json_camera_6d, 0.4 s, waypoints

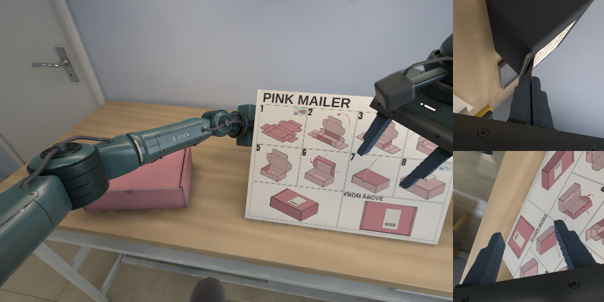R 240 17 315, -1 69 72, -48 -64 60, 60. L 135 -71 643, 77 -2 64, 4 -100 -8, 0. Base. Head -4 40. Camera 456, 0 -77 -64
{"right": {"position": [0.240, 0.017, 0.315], "rotation": [-0.875, 0.344, -0.340, -0.484, -0.636, 0.601], "gripper": 0.060}, "left": {"position": [0.135, -0.071, 0.643], "rotation": [-0.640, -0.083, 0.764, 0.039, -0.996, -0.075], "gripper": 0.000}, "base": [0.000, 0.000, 0.000], "head": [-0.071, 0.699]}

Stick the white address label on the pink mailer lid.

{"right": {"position": [0.240, 0.017, 0.315], "rotation": [-0.875, 0.344, -0.340, -0.484, -0.636, 0.601], "gripper": 0.060}, "left": {"position": [0.118, -0.097, 0.612], "rotation": [-0.643, -0.081, 0.762, 0.046, -0.997, -0.067], "gripper": 0.003}, "base": [0.000, 0.000, 0.000], "head": [-0.083, 0.694]}
